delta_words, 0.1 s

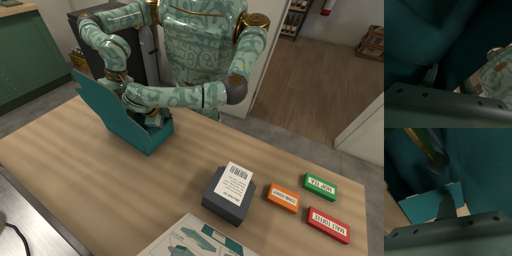R -271 446 491, -19 96 -21, -55 -28 -78, 0. L -88 512 497, 33 86 38, 11 -43 90, 47. Base. Camera 550, 2 74 67, 100 -2 0

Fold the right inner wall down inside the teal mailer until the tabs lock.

R right 7 down 23 near 12 tipnear 1 ccw 1 tipleft 1 open 1 L right 4 down 11 away 3 tipaway 3 tipright 1 close 2 B500500500
